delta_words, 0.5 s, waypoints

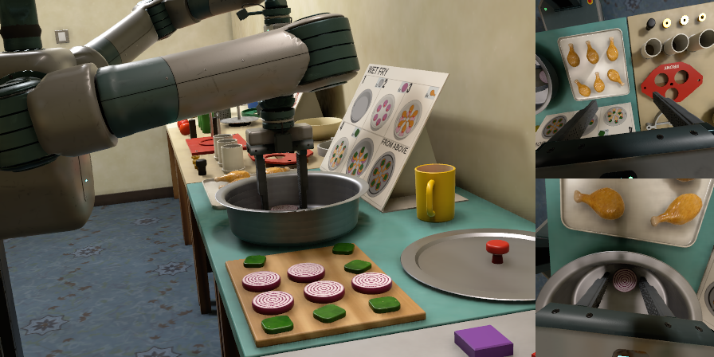R 6 373 1264, 0 100 0, 98 0 20, 69. L 23 174 1605, 0 100 0, -20 0 98, 128. Base. Camera 391, -2 24 97, 100 7 0

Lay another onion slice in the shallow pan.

R right 2 up 61 near 31 cw 2 L right 0 B500500500
